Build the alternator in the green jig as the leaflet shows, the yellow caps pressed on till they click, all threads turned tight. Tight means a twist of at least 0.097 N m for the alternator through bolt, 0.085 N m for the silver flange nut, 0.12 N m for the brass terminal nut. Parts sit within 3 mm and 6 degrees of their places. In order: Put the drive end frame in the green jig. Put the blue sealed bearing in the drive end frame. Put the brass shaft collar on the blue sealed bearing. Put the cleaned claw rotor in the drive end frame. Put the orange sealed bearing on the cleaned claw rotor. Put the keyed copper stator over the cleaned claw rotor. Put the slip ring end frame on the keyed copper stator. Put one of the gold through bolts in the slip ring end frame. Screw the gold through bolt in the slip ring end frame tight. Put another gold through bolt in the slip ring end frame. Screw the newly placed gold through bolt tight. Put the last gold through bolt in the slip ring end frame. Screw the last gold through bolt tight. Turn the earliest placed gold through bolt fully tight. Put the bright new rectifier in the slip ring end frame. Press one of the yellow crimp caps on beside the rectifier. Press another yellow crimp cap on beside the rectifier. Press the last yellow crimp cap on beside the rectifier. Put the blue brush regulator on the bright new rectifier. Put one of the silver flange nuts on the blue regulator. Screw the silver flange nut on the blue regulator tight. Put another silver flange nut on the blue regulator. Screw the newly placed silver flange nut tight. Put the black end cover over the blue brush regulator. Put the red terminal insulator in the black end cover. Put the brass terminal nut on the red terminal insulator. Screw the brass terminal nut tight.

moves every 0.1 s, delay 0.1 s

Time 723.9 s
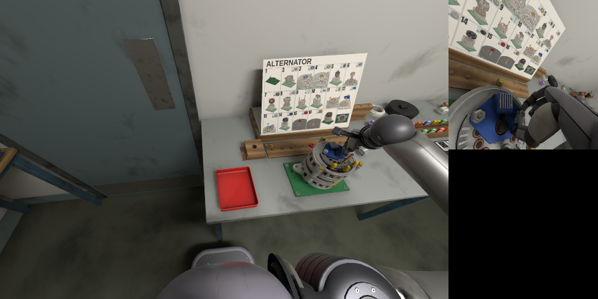C555 R605614330497600495563506578003t514527590i515549592m506537557r492534551e613576241 E494554

R498500500500482500500t500499500i500501500
R498500500499446501500t500498500i500502500
R499500500500428501500t500496500i500503500
R500499500500423500500t500496500i500503500
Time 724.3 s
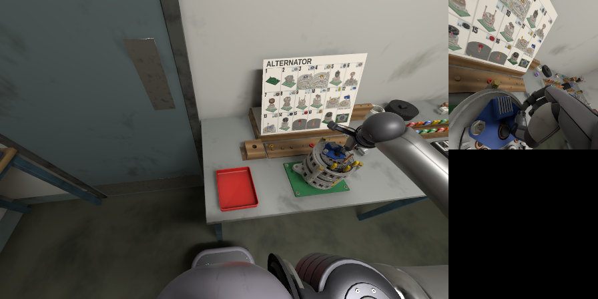C555 R605614330496600494564507577005t515526590i515550592m506536558r492534552e614576242 E494554

R500498501501424500500t500501500i500499499m500500504r500500504
R499498502502441500500t500505500i500499500
R499498502502464500500t500505500i500499500r500500503
R499499501502484500500t500504500
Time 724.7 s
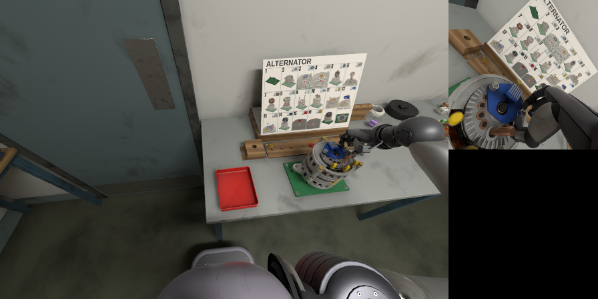C555 R605614330501600493488507599006t515525590i515551592m506536561r492534555e613577237 E494554

Rt500501499i500497499
Rt500506496i501492496m500500498r500500498
Rt501511494i502488493m500500497
Rt501513493i502488493r500500497
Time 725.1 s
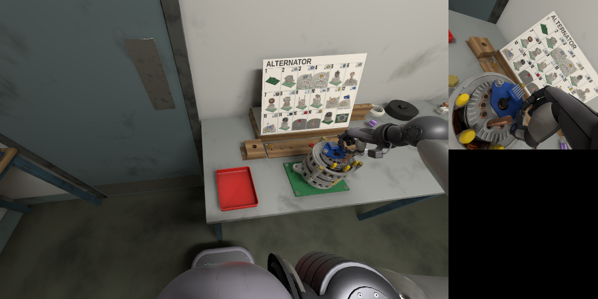C555 R605614330502600495474505596004t515527590i515549591m506536562r492534555e613578237 E494554

R499499500t502515493i503487493m500500497
R499499500499517500500t501512494i502489494m500500497r500500498
R498500499499540500500t502511495i498491495r500500498
R499500499499561500500t502512494i501489493m500500497r500500498
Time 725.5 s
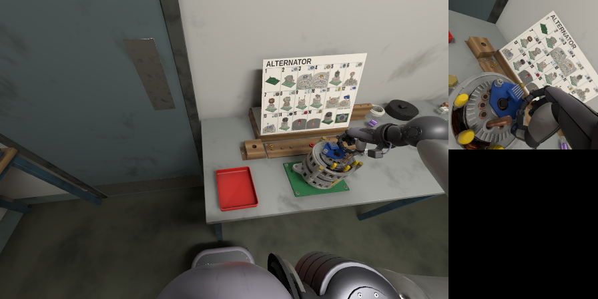C555 R605614330501600495476505597003t514527590i516549592m506537558r492534552e613578237 E494554

R500500499500573499500t502513494i502488493r500500498
R499500499501577499500t502514493i502486492m500500498r500500498
R498499500501579499500t503515492i500486491m500500498r500500498
R498499500502549499500t502507497i500493497m500500499r500500499
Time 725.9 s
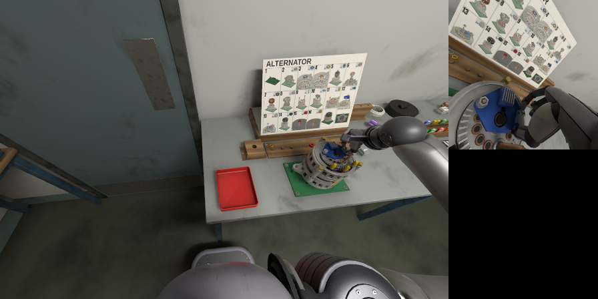C555 R605614330497600494546507588003t514527590i517549591m506537555r492534550e613577239 E494554

R499499500501502499500t501500500i501499500m500500501r500500501
R498500500500457500500t500498500i501501500e501501476
R498500500499432500500t500497500i501503500
R499500500499424500500t500497500i501504500
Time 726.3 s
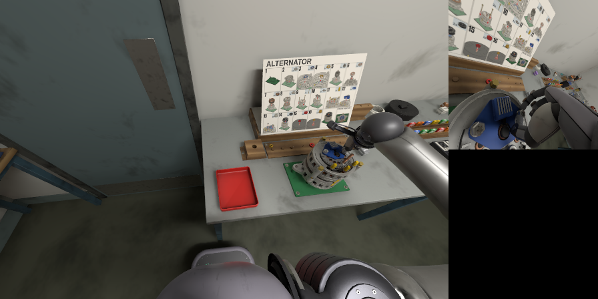C555 R605614330497600495566506575004t514526591i517549592m506537555r492534550e614576242 E494554

R500499501500423500500
R500498502502436501500t501505500i498495500m500500507r500500505
R500498502502459501500t501505500i498495500
Ri498495500
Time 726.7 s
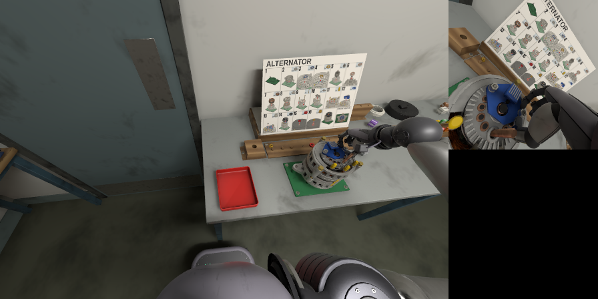C555 R605614330501600493491507599007t514524591i517552592m506536557r492534551e613577237 E494554

Rt500501498i500498498
Rt500508496i501492495m500500498r500500499
Rt501513492i503487491r500500497
R499499500500512499500t501515492i503486491m500500497
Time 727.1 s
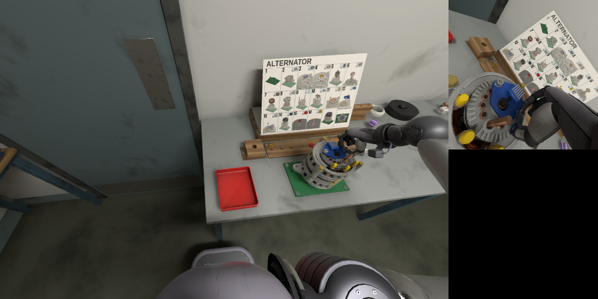C555 R605614330501600495474505596004t515527590i515549592m506536562r492534555e613577237 E494554

R499499499500535499500t501516492i503485491m500500497
R499499499500557499500t501512495i503488494r500500498
R499499499500571500500t501508497i502491496m500500497r500500498
R499499499501577500500t501509495i502490494r500500498
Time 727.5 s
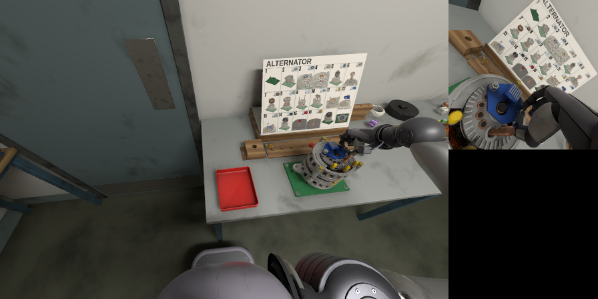C555 R605614330501600494502506600003t514527590i515549592m506537558r492534552e613577236 E494554

R499500499501579499500t501511494i502488493m500500497r500500498
R499499500502558499500t500506497i501493496m500500499r500500499
R498499500501512499500t500501500i499499500m500500501r500500501
R499498501500466500500t501498501i496503501m500500502
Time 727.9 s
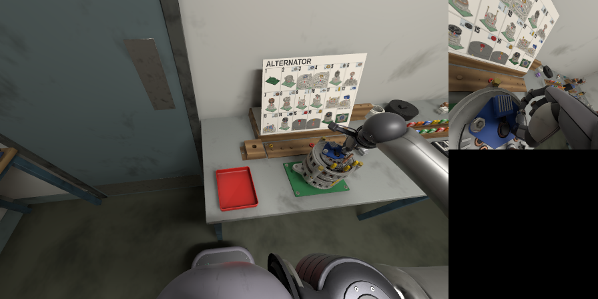C555 R605614330496600495574506566001t513528590i519547591m506537555r492534550e613575244 E494554

R499499500499436500500t502497501i499504501
R500499499500425500500t501496500i499505500
R499500500501423500500
R499499501502432501500t500506500i499499500m499500505r500500505
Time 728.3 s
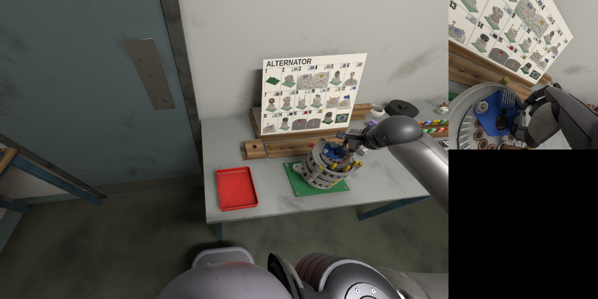C555 R605614330498600493535507593007t514525591i515551592m506537557r492534551e613576238 E494554

R499499502502454500500t500505500i500499500
hold
Rt500499499i500498499
R499499501t501506496i502492496m500500499r500500498
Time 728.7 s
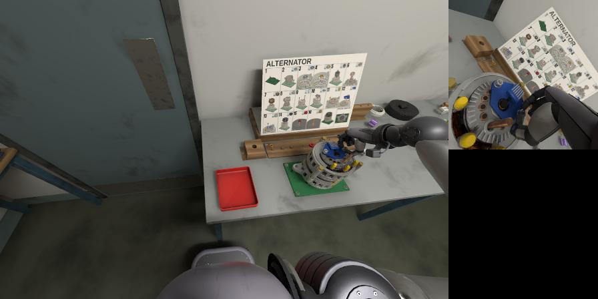C555 R605614330501600495476505597005t514527591i515552592m505536561r492534555e613577237 E494554

R499499501500499500500t502512493i503487493m501500497
Rt502515492i503486492
Rm500500497r500500498
R498499500499509500500t502516492i499487492m500500497r500500498
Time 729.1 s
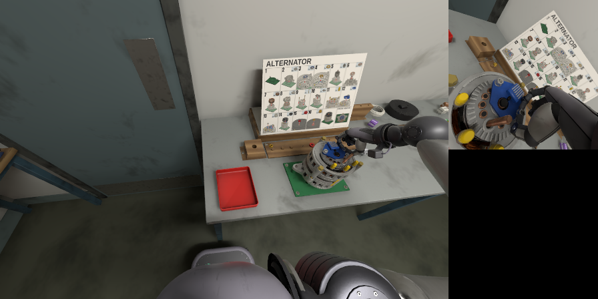C555 R605614330501600495474505596002t515527590i519548591m506536559r492534554e613577237 E494554

R500500500499531500500r500500498e500496495
R500500500499553500500t502513493i503489493m500500497r500500498
R500500499500569499500t501508496i501493496r500500498
R499500499501576499500t501509495i502492495m500500498r500500498
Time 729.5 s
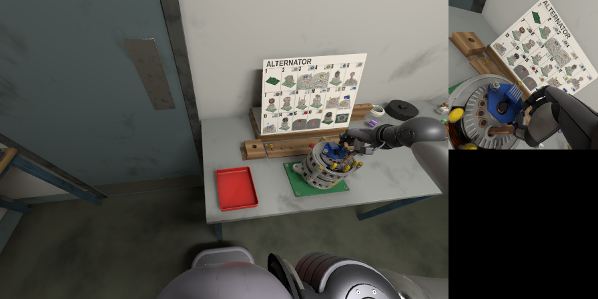C555 R605614330500600494499506600003t515527591i515549591m505536556r492534551e613577236 E494554

R499500500501579499500t501510495i502490495m500500498r500500498
R499499500502565499500t501507497i501493497
R499499500501521499500t500502499i500498499m500500501r500500501
R499499501500474499500t500499500i500501500
